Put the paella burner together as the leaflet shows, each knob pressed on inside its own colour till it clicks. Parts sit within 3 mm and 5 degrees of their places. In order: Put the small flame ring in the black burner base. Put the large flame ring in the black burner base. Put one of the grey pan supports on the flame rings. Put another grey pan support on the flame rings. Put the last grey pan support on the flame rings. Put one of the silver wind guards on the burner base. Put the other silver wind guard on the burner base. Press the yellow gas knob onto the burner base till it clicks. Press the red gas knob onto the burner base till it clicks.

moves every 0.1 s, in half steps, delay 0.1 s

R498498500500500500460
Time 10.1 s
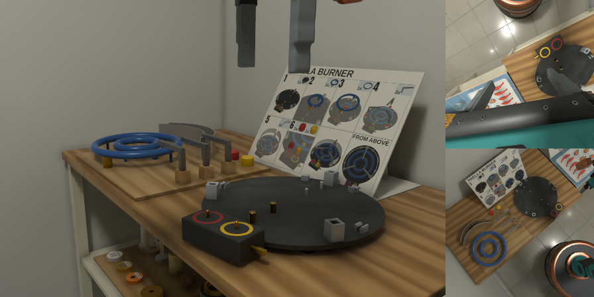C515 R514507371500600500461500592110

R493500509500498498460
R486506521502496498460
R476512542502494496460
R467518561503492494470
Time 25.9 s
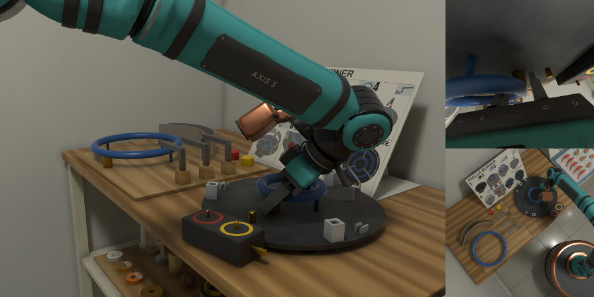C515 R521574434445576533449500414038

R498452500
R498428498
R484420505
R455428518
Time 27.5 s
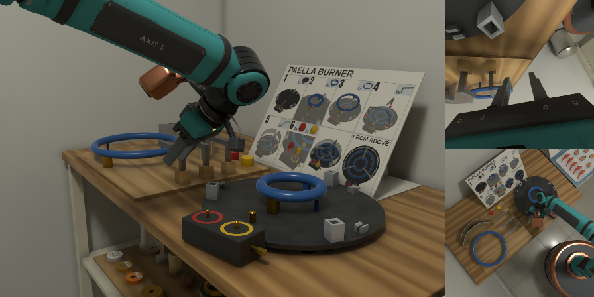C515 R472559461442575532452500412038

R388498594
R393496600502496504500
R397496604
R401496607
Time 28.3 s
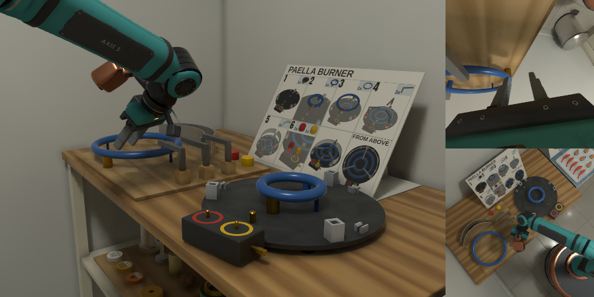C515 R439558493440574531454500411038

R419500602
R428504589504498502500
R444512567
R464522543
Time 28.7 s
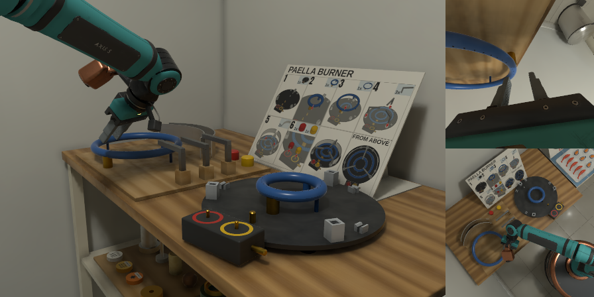C515 R426559510438573530455499411038

R482524522
hold
hold
hold
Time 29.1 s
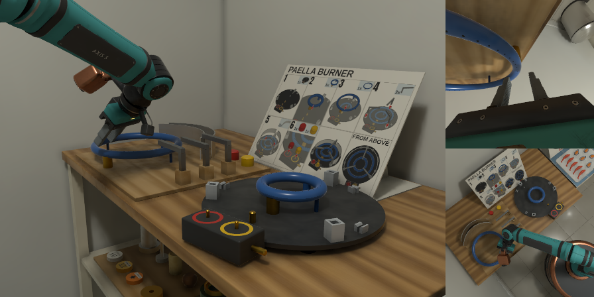C515 R422563516438572531456500410038

R500498498
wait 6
R500508498
R500520498
R500536498
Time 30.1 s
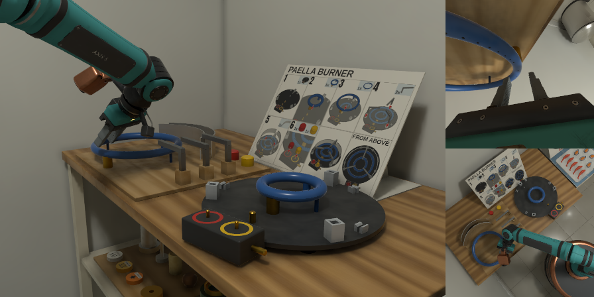C515 R422564516438572531455500410038

R500544496
R498548496
R498546496
R500540498
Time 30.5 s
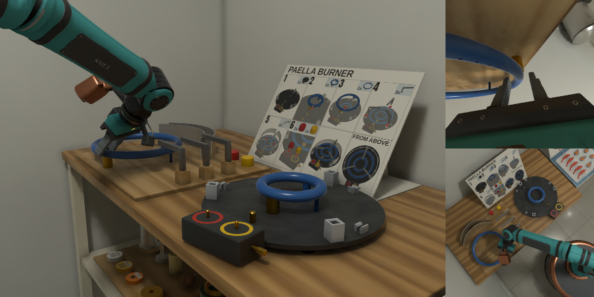C515 R422571516438572531455500410038

R500534498
R500522498500498500500
hold
hold
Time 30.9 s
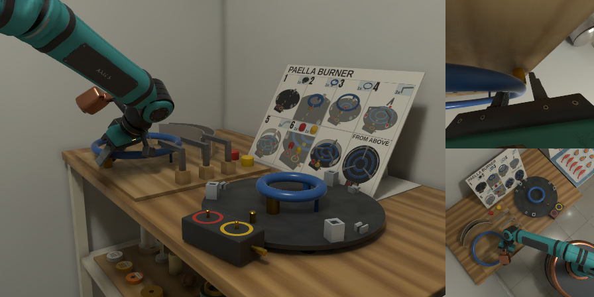C515 R422576516438572531456500410038

R500496498500500500500
hold
hold
R498498498500500500462
hold
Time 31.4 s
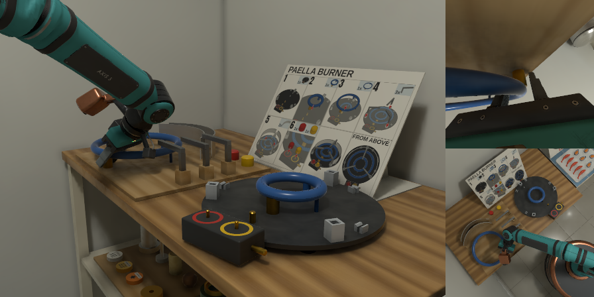C515 R422576516438572531456500410030

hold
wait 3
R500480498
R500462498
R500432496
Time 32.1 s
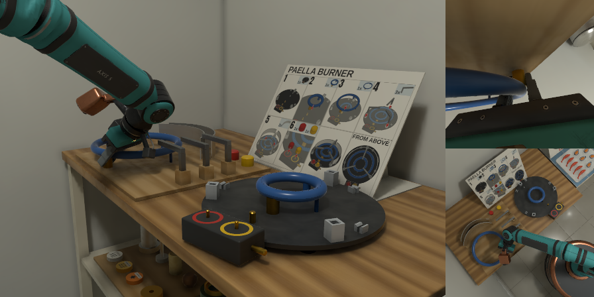C515 R422575516437572529456498410025

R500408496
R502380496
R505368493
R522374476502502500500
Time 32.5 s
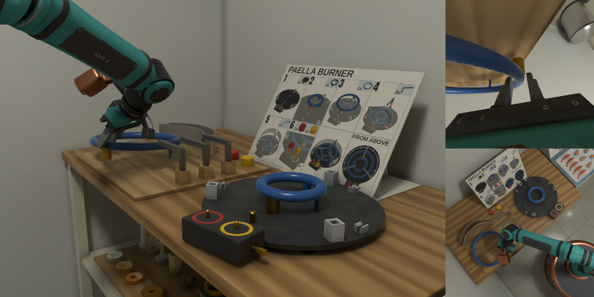C515 R422559515438572530456500410023

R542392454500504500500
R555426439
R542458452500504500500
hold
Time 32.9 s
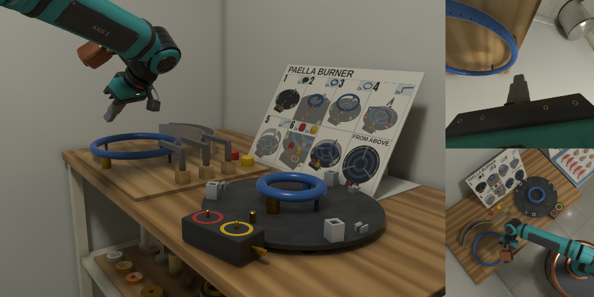C515 R428546509438572532455500411000

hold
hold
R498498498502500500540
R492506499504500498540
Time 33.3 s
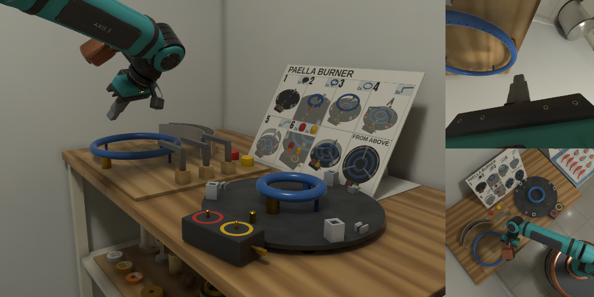C515 R430545507438572532454500411008

R486514501508500495536
R476526504513500493500
R470536507519500490500
R465544509523500486500
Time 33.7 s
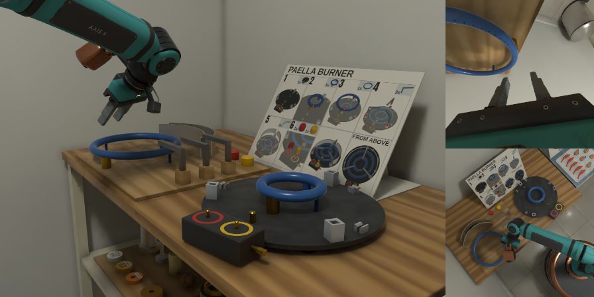C515 R428548508440572535454505411044

R461550510527500486500
R461548510525502486500
R465542509523502488500
R470532507519502488500
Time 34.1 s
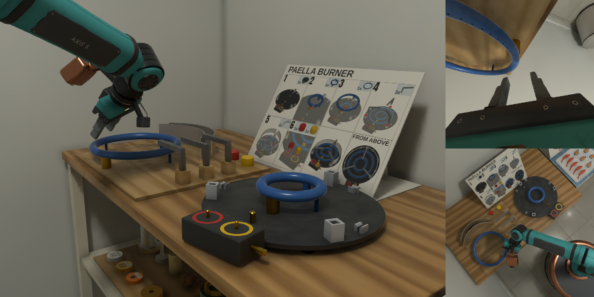C515 R422556510446571545455521413044

R478524504513500491500
R488514501510500495500
hold
hold
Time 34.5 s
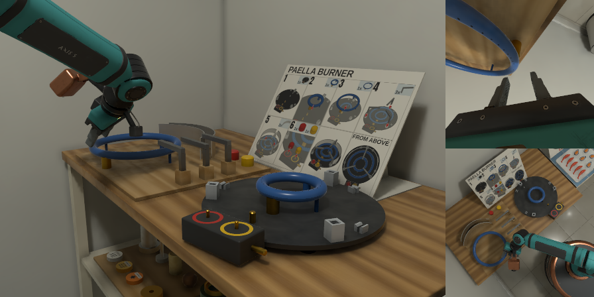C515 R419560511449570551456529415044

hold
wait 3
R498510500
R500524504500498500500
R503538508
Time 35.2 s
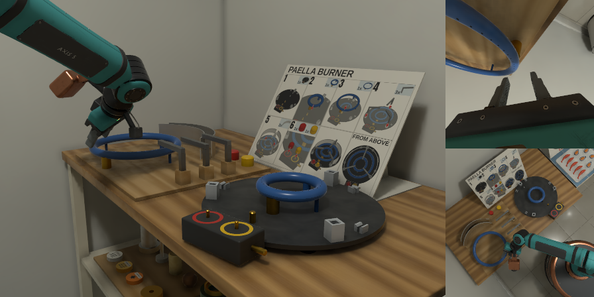C515 R418561511449569551456529415044

R505546512
R507548511
R507548511
R507542509
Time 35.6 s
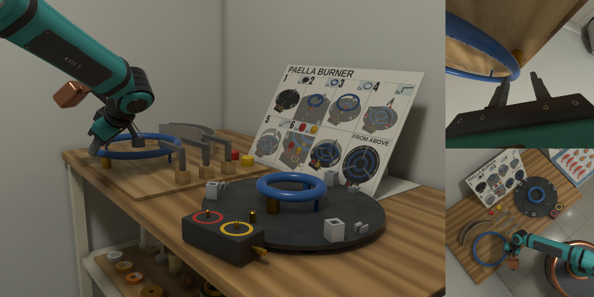C515 R419567513448569550456529415044

R505536508
R503524506
hold
hold
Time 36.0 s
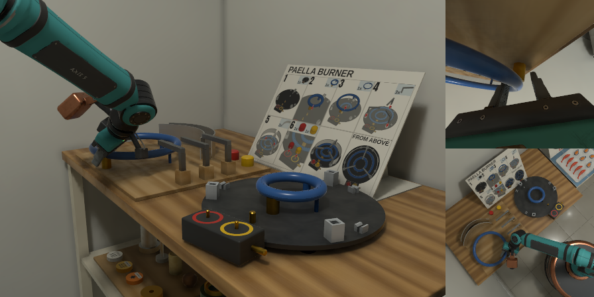C515 R420574515448569550456529415044

hold
hold
R500496498500500500460
R500496498500500500460
R500496496500500500462
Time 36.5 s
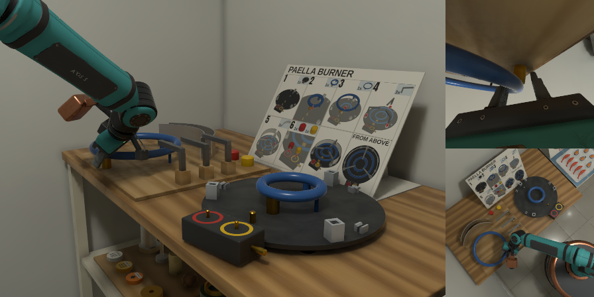C515 R420574515449569550456529415029

hold
R500498498
hold
hold
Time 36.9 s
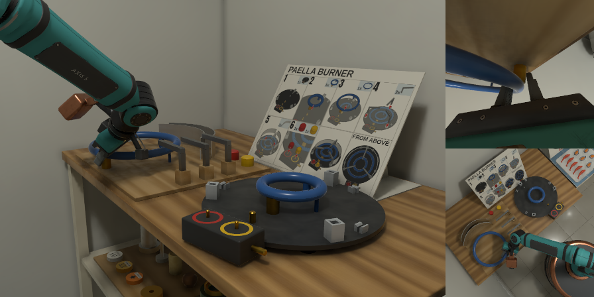C515 R420574515448570549456528415028

R500488498
R500478498
R500464498
R500454498
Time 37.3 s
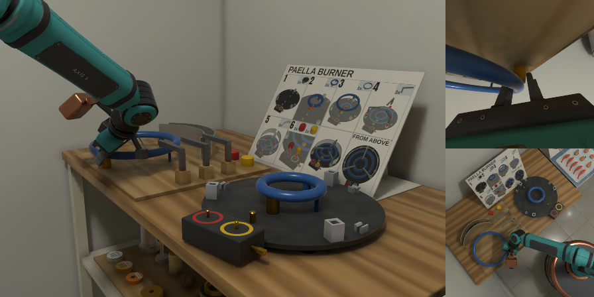C515 R420574515448570549456527414027

R500456498
R500460498506500497500
R500472498
hold
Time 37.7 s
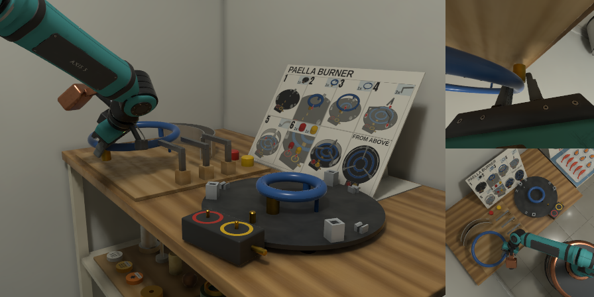C515 R420567515448570549456528414027

R500490498506500497500
hold
hold
hold
R500478498
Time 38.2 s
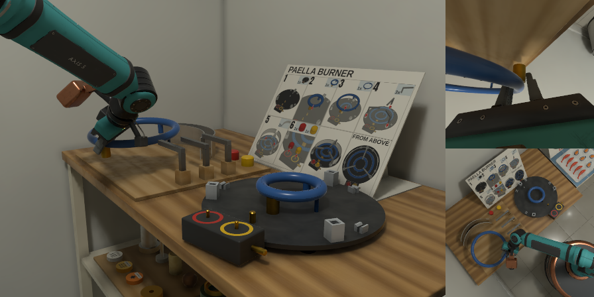C515 R420566515448570550456529415027

R500458498
R502432496506500497500
R507412491
R520396478506502497500
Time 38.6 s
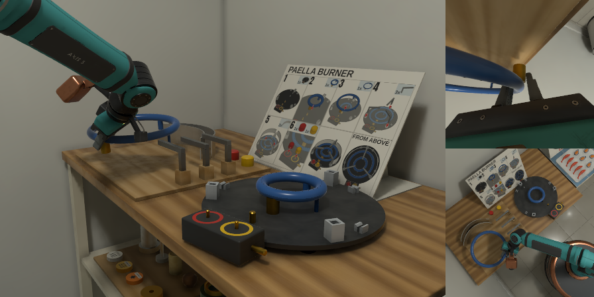C515 R420561515448570550456529415027

R539390460
R561404436504504498500
R579428419502506500500
R592454405502508500500
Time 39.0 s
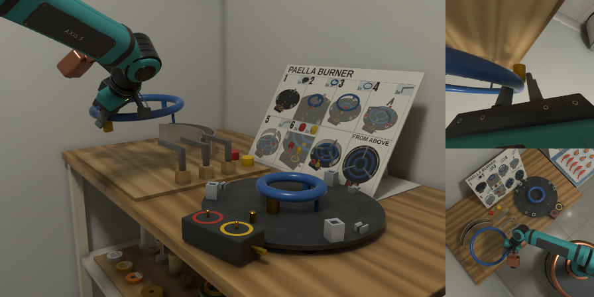C515 R425547510449570551455529415027

R600476401500508500500
R603488396500508498500
R605496396500508498500
R605498394500508498500
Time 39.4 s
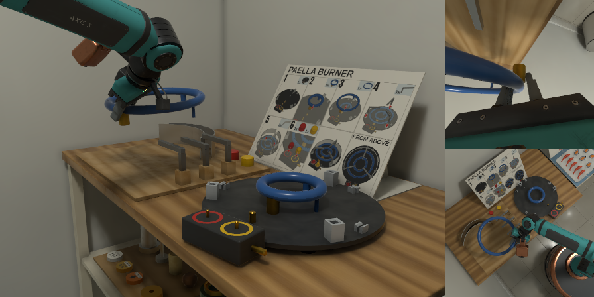C515 R442542493451570552451527417027

R603498394502508500500
R603498394502508500500
R603498394500508500500
R605498394500508498500
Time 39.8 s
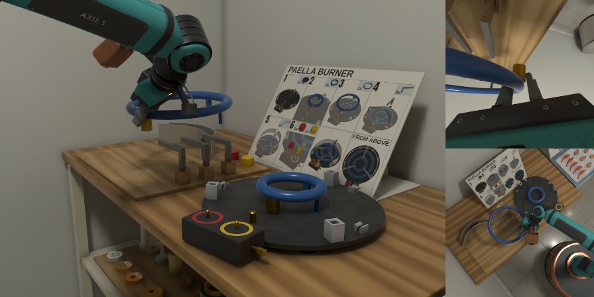C515 R456542478452569554448526419027

R605498396500508498500
R605496396500508498500
R605496396500508500500
R605498394500508500500
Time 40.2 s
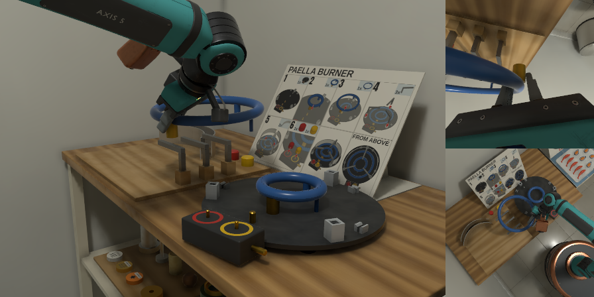C515 R473542462454570555444525421027

R605498394500508500500
R605498394500508498500
R603498396500508498500
R603510396500508498500
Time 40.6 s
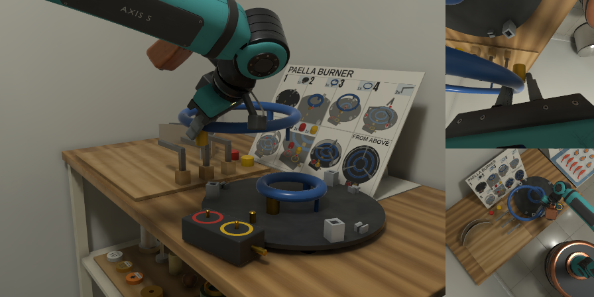C515 R491542443456570556439523424027

R598526401500508500500
R585552414
R568578434502504500500
R544590456502502498500
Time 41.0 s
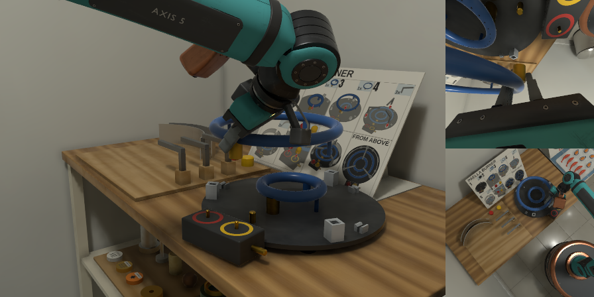C515 R505545430457570557436521426027

R526590476
R509574489
R502556496
R500532498
